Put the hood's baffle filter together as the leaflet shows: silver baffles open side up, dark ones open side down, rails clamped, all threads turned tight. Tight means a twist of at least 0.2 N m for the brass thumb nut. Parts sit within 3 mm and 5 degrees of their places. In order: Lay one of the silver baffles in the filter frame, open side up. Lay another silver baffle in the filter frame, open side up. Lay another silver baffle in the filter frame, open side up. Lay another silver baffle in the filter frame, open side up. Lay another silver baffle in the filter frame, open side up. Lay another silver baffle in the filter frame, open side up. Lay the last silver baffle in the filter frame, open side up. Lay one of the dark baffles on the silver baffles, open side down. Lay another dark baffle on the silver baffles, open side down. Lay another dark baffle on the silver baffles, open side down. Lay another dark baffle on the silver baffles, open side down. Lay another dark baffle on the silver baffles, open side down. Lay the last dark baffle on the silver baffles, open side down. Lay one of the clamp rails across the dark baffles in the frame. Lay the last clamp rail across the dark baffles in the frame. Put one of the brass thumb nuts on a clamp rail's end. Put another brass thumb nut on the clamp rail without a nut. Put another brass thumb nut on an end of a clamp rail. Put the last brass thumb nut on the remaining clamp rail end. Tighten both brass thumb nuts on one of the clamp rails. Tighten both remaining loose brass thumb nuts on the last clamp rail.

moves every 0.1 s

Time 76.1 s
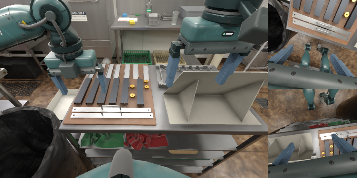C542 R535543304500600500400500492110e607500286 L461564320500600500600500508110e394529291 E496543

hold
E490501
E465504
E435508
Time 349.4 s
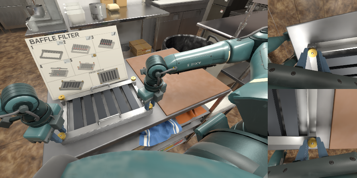C545 R518610330500600500585500553025e590537329 L432608298500600500507500600026e380537245 E470546

R500500500500537500500 L500500500500537500500
R500500500500524500500 L500500500500523500500
L500500500500509500500
hold
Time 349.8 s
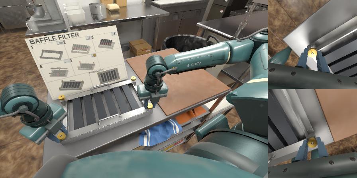C545 R518610330500600500598500520026e591537329 L432608298500600500541500591025e380537245 E470546

hold
L500500500500506500500
L500500500500512500500
L500500500500509500500
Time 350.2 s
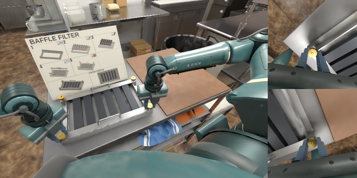C545 R518610330500600500598500520026e591537329 L432608297500600500549500587024e380537245 E470546

L500500500500504500500
hold
hold
R500500500500500500510 L500500500500501500512
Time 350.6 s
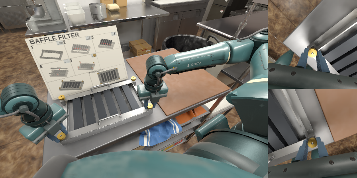C545 R518610330500600500598500520026e591537329 L432608298500600500551500586024e380537245 E470546

hold
hold
hold
R500499500 L500499500
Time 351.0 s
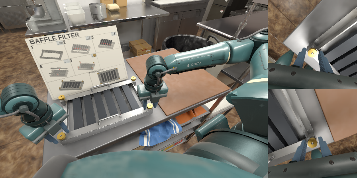C545 R518610330500600500598500520036e591537329 L432608298500600500552500585036e380537245 E470546

R500496500 L500496500
R500492500 L500492500
R500485500 L500485500
R499481500500498500500 L500481501500498500500
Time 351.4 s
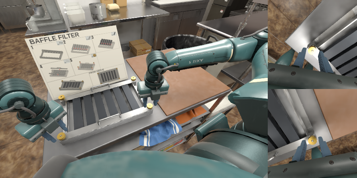C545 R518605330500600500598500520036e591536328 L432603298500600500552500586036e380535245 E470546

R497487505500488500500e497492501 L498487504500488500500
R495495512500475500500 L496496508500476500500e503495504
R493499519500462500500 L495500514500464500500
R491500522500454500500 L494500517500456500500
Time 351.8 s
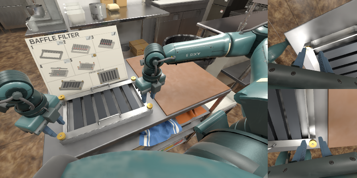C545 R516603336500600500580500560036e589534329 L431601302500600500512500599036e381532246 E470546

R490500523500451500500 L493500517499453500500
R490499523500450500500 L492500517499452500500
R491499523500450500500 L493500517500452500500e506498509
R491499523501450500500 L493499517500453501500
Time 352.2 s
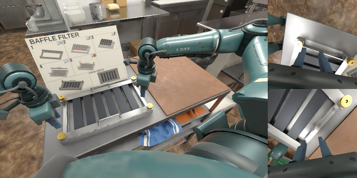C545 R512603347500600500518500598036e584534333 L427601310500600500444500583036e383533249 E470546

R490499523501450500500e486496507 L493499518500452501500
R490499523500450500500 L493500517500452500500
R491499524500450500500 L493500517500452500500
R491500523500450500500 L493500517500452500500
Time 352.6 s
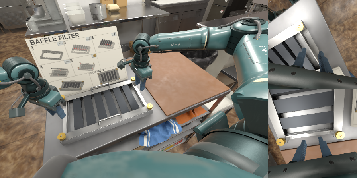C545 R507603357500600500446500584036e578534335 L424601317500600500403500524036e385533253 E470546

R491499523500450500500 L493499518500453500500
R490499523500450500500 L493500518500452501500
R490499523501450500500e485497505 L493500517500452501500
R491499524501450500500 L493500517500452500500e508498509
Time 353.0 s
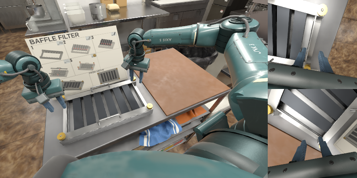C545 R503602367500600500403500525036e571533338 L421600325500600500411500454036e389533257 E470546

R491498523500450500500 L493499517500452500500
R491499522500452500500 L493499518500452501500
R492500518500462500500 L493500517499452501500
R495500512501473500500 L493500517500452500500
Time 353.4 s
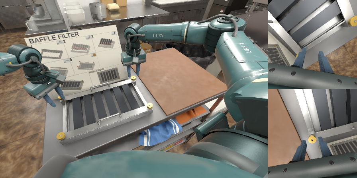C545 R500601376500600499407500463036e564534340 L418599332500600499464500407036e393533261 E470546

R498500506501486500500 L493500517500452500500
R499500502500495500500 L493500517500452501500
R500500500 L493500517500453501500
L493500517500455500500
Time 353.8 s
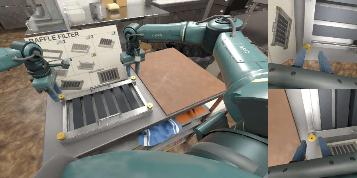C545 R499601376500600500411500455036e563534340 L415599340500600500535500406036e398533266 E470546

L495500513500464500500
L497500509500476501500
L498500504500487501500
hold
